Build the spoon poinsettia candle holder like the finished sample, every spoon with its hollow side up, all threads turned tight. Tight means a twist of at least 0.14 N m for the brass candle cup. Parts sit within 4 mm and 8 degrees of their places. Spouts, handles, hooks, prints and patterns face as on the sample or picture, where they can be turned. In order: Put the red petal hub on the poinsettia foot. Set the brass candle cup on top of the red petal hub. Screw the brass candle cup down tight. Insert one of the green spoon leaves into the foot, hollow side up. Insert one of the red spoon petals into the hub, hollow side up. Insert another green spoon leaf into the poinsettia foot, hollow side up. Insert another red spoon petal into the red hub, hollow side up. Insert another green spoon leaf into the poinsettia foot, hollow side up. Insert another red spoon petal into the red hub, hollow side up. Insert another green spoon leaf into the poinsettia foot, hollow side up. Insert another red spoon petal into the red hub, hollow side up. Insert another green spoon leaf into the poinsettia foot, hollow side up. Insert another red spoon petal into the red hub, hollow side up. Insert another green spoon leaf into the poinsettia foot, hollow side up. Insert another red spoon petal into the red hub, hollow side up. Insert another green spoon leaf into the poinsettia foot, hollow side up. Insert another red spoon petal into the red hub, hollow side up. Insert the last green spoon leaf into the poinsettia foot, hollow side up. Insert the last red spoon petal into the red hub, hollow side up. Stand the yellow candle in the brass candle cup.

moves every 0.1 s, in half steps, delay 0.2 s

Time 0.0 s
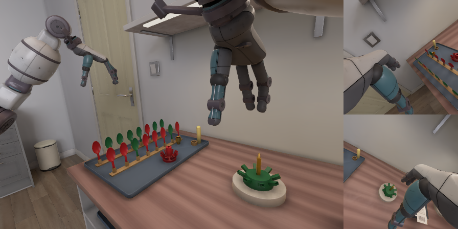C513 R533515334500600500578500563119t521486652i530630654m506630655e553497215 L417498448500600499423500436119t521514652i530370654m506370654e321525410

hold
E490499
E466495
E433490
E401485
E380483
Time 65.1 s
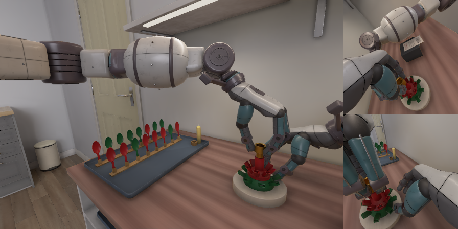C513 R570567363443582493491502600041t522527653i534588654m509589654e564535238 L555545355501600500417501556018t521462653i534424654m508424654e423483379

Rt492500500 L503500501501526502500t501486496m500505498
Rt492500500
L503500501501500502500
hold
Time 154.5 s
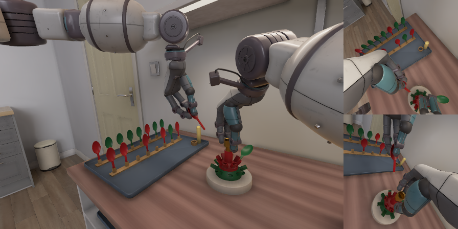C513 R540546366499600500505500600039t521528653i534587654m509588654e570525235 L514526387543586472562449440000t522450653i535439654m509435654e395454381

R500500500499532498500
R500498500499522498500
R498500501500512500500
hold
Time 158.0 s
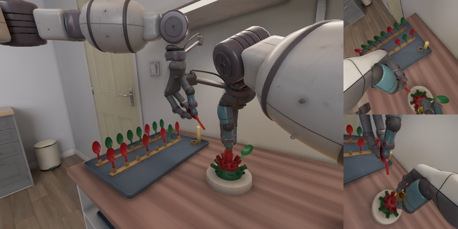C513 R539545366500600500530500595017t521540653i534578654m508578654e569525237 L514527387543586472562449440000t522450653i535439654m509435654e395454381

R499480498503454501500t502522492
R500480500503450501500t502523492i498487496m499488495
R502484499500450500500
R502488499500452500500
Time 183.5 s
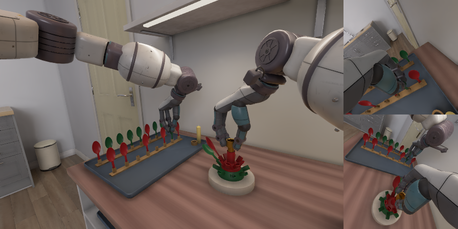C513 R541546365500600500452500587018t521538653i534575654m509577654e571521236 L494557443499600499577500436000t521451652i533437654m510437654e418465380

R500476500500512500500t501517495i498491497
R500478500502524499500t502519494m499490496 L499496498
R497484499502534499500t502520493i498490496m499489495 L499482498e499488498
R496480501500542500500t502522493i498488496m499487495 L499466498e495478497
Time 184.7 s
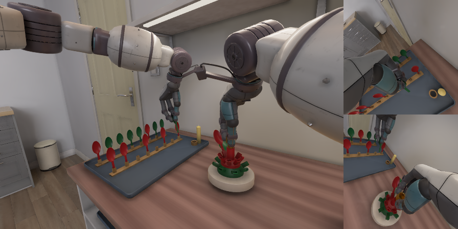C513 R540543366500600500522500597017t521538653i534574654m509577655e571522236 L500542434515597481568476431000t522450653i533437655m509437654e408458381

R497490499499514498500t501514496i499493498m500492496 L546524420464518465500e465542509
R497492499t501513497 L544530423466518465500e467550508
R499500498t500512497i499494498m499493497 L543536425466518465500e475558508
R499510498t500511497i499495498m499494497 L542540428466518467500e478560505
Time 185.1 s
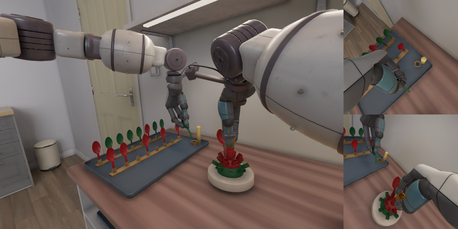C513 R540543366500600500538500592018t521538653i534575655m509577655e569523238 L511545416533583455549444433000t521450653i533437655m509437654e400464382

R499512498t500510497 L537540440471514469500e487558504
R500508500t500509498i499496499m500495498 L530536450475512474500e492552502
R499508498t501510497 L520530464484508484500
Rt501513497i499495499m500494498 L515522476491502492500
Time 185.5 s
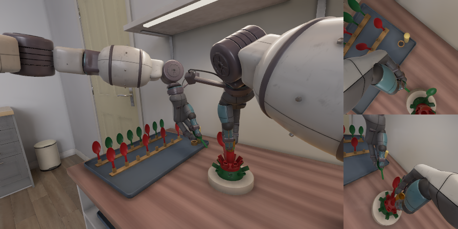C513 R540545366500600500538500593018t521537653i534574654m508576654e569524238 L520552401543562435526422443000t522450653i533437655m509437654e396475383

Rt501513496i499495498 L510514486497500497500i497510496m499508496
hold
hold
Rt501514496i499494498m500493497
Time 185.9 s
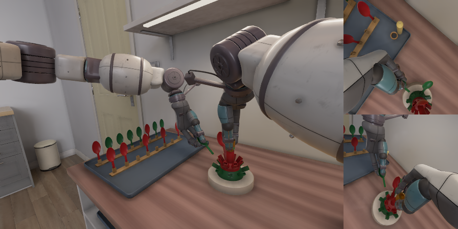C513 R540545366500600500538500593017t521537653i534574654m509576654e569524238 L523556397545556430520418447000t521450653i533437655m509437654e396481384

Rt501518495i498492498m500491497 L500502500
Rt501519494m500491496 L508504493
L517508486498502501500
L517510482
R500506500t501518495m500491497 L515512481501502502500
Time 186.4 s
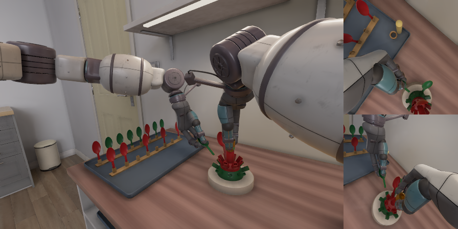C513 R540545366500600500538500593017t521538653i533574655m509576654e569524238 L525557395544556430520418447000t521450653i533437655m509437654e398481383

L511512482t501483494
L511510482
L509510482
Rt501516495i499494497m499492497 L512512479
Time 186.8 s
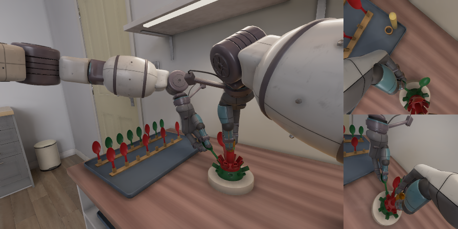C513 R540545366500600500538500593017t521537653i533574655m509576654e569524238 L527559392543556430521418447000t521450653i533437655m509437654e400482383

Rt501516496i499495498m499493498 L514514477e510500499
L514514477e510498499
Rt502519494i499494498m500493497 L509508482
Rt502519495
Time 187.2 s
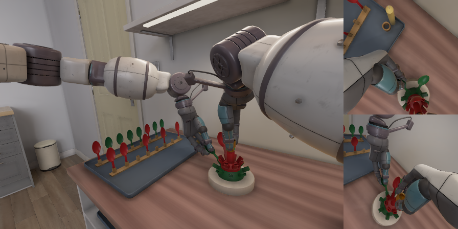C513 R540545365500600500538500593017t520536653i533573654m508575654e569524238 L529561388544557430521418447000t521450653i533437655m509437654e401482383

Ri499496499
hold
Lt501488495i499508496m499506497
L503504495497500497500t500496499i500503499m500502499
L498504501494500496500t500501500i499500500m500499500
L499504503495500497500i499499500
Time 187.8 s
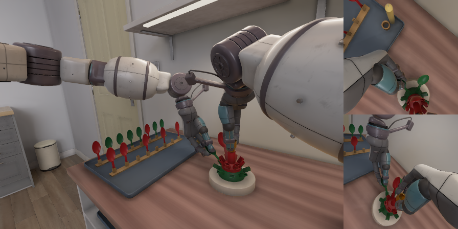C513 R540545365500600500538500592017t520536653i533572654m508575654e569524238 L529561388544556430520418447000t521450652i533437654m508437654e401483383

L500502500i499499500m500499500
Lt500501500i500499500m500499500
Rt503517496 Lt500503500i500497500m500497500
Lt500507500i500491500m500490500
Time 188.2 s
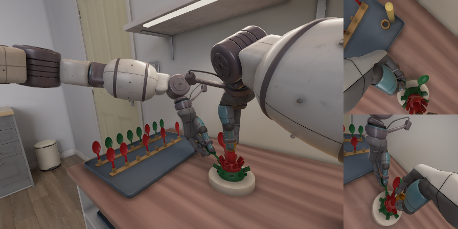C513 R540545365500600500538500593017t520536653i533573654m508576654e569524238 L528561388545554428519416449000t521452653i532435655m509436654e400484383

L499500503t500510500i501485500m500488500
Rm500493498 L493494511t500512500m500488500
L488486521t500512500i501490499m500489500
Rt502515496 L484480528t500510500i500492499m500490500
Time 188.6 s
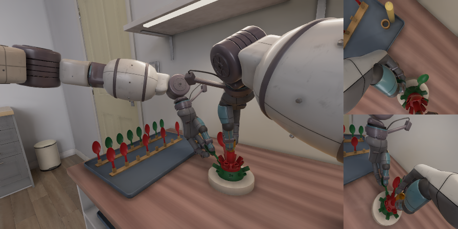C513 R540545366500600500538500593017t521537653i533573654m509576654e569524238 L528561388545554428519416449016t521461653i533423655m509425654e400484383

Rm500493498 L482480529i500494500
Rt501514496i500496499m500494498 L482478529503498503500t500502500
L478474530509496508500e490472501
L464466532516492516500t500499500e485454500
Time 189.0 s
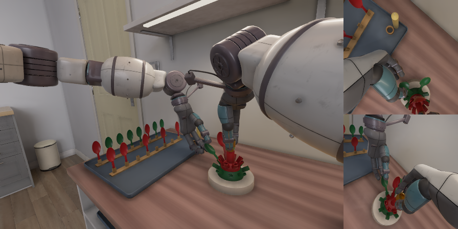C513 R540545366500600500538500593017t521537653i533574654m509576654e569524238 L525557393545554428519416449037t521471653i533414654m509414654e398483383

Rt501513497 L447460532522488522500e477440499
L430450531528484529500
L417448529533482531500
Rt501512497 L409450525534482535500
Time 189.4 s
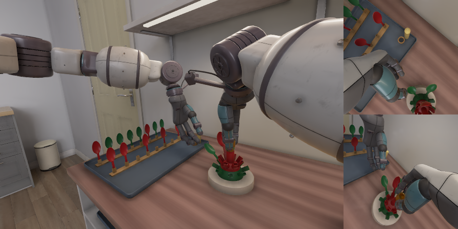C513 R540545366500600500538500593017t521537653i534574655m509576654e569524238 L517551400543565437531424442038t521471653i533413655m509413654e394474383

L406454520534482535500e468442491
Ri499496499m500494498e501504497 L402462517534484535500e470444491
Rt501511497m500495498 L401470513534484535500e474450490
L402478510534482535500
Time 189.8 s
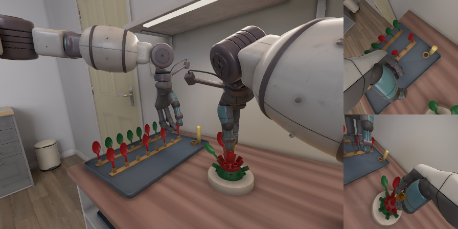C513 R540545366500600500538500593017t521537653i534574655m509576654e569524238 L498541407532587462554450433037t521471653i533413655m509413654e385461382

L404496508532482536500
L424520505527486531500
Rt501512497m500494498 L451538503522488524500
Rt501513496m500493498 L477544499514492517500
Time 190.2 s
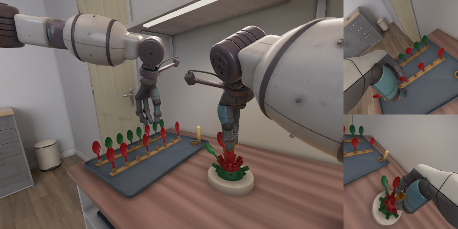C513 R540545366500600500538500593018t521537653i534574655m509577654e569524238 L476537410513598488572483433037t521471653i533413655m509413654e379453380

L494538500507496510500e522508503
L498522501e517500501
Rt501514496i499495498 L500508500
Rt501515496i498494498
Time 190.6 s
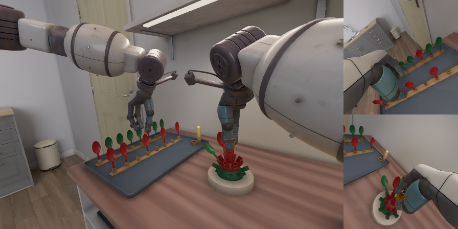C513 R540545366500600500538500593017t521537653i534574655m509577654e569524238 L468545411500600500577500436037t521471653i533413655m509413654e383455381

Rt501516496m500492497
Rt501517495 L500502500t500499500i500502500m500501500
Ri499493498 L501512504t500496500i500505500m500504500
L503522510i500505500m500504500
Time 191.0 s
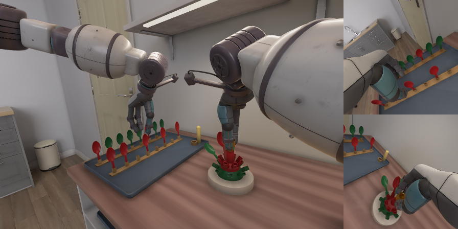C513 R540545366500600500538500593017t521537653i533574655m509577654e569524238 L468545411500600500577500436037t521471653i533413655m509413654e383454381

Rm499492497 L506526511499500503500t500496500i500505500m500504500
L506528511t500497500i500505500m500504500
L502528508t500497500i500505500m500504500
L500530506t500497500i500505500m500504500
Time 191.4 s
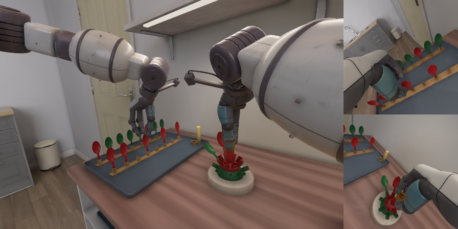C513 R540545366500600500538500593017t521537653i534574654m509576654e569524238 L469550412499600499577501436028t521466653i533419655m509418654e385456381

L501528504498500501500t500497500i500505500m500504500
L501524502t500497500i500505500m500504500
L503514501t500496500i500506500m500505500
Lt500496500i500506500m500505500e502496499
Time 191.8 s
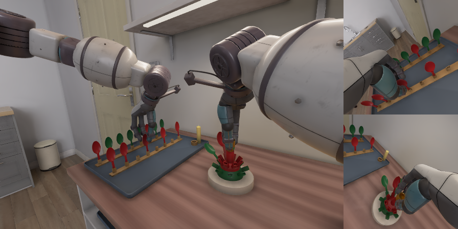C513 R540545366500600500538500593017t521538653i534574655m509576654e569524238 L469556414498600498577500436017t521463653i534426655m509424654e387460382

L500500500t500496500i500506500m500505500
Lt500496500i500506499m500505500
Lt500496500m500505500
Lt500496500i500502500m500505500
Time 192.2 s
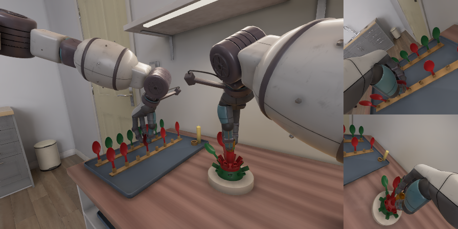C513 R540545366500600500538500593017t521538653i534574655m509576654e569524238 L469557414498600499577500436005t522458653i534434655m509430654e387460382

Lt500496500m500504500
Lt500496500
Lt500496500
Lt499500500i500501500
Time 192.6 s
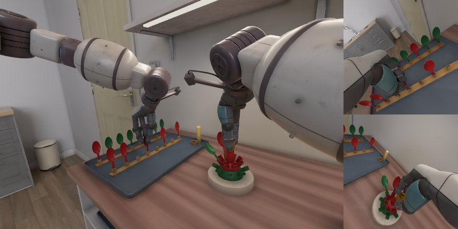C513 R540545366500600500538500593017t521538653i534574655m509576654e569524238 L469557414498600499577500436000t522454653i534436655m509435655e387460382

Lt500493497i499505498m500504498
Lt502484494i498510496m499508496
L500498500t503478491i497511495m499511494
L500486500
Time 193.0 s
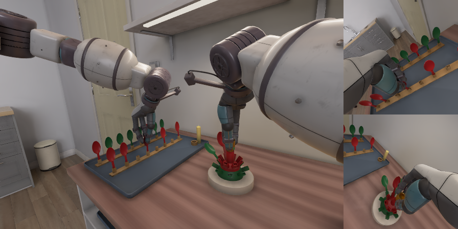C513 R540545366500600500538500593017t521538653i534574655m509576654e569524238 L469557414498600499577500436000t521452653i534437654m509436654e387460382

L503470501
L503458501499500498500
L504452499499500496500e488478495
L516444491496500493500e490476495
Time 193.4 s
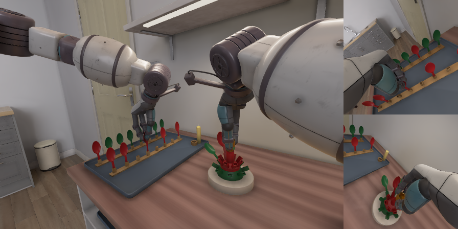C513 R540545366500600500538500593017t521538653i534574655m509576654e569524238 L469553414499600499577500436000t522450652i534437654m509437654e386459382

L532440481492500488500e496476495
L555442468488500483500e507478496
L576446455488498481500e522484497
L588458449488498481500e537490499
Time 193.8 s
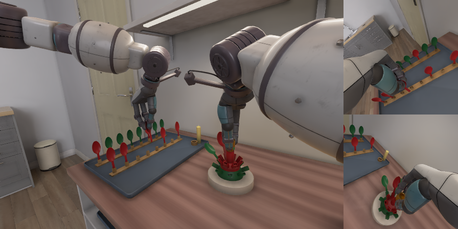C513 R540545366500600500538500593017t521538653i534574655m509576654e569524238 L474540411506600495577492436000t522450652i534437654m509437654e384454381

L595470444485498480500e544492499
L597482444484500478500e546502500
L597492444486500477500e546506500
L595508442487498479500e549518501
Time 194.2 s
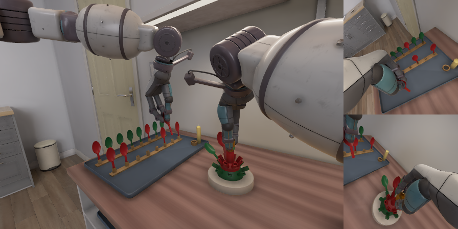C513 R540545366500600500538500593017t521538653i534574655m509576654e569524238 L494532399521597485575474439000t522450652i534437654m509437654e391451380

L590518446487498479500e549522501
L574536455488500481500e539528502
L555540468491500484500e526526502
L533540479493500490500
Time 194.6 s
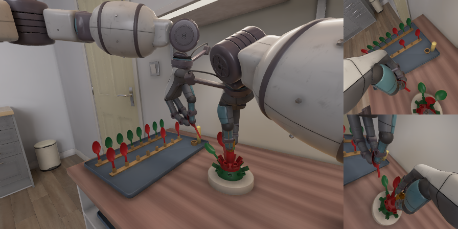C513 R540545366500600500538500593017t521538653i534574655m509576654e569524238 L515533386535591477571458443000t522450652i534437654m509437654e402454380

L518532490
L509518495
L504508499
hold
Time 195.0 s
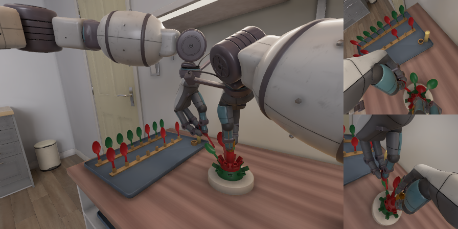C513 R540545366500600500538500593017t521538653i534574655m509576654e569524238 L522541382540588473568452444000t522450652i534437654m509437654e407459381

hold
L502506499501504497500
L507512496501508497500
L509516495501510497500
L510516497501510497500
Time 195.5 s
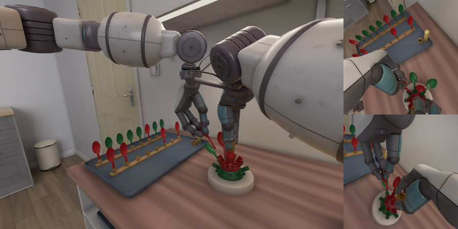C513 R540545366500600500538500593017t521538653i534574655m509576654e569524238 L522542382541587473566451443000t522450652i534437654m509437654e407460381

L509516495499508498500
L510518493499504498500
L510518493
L510518493
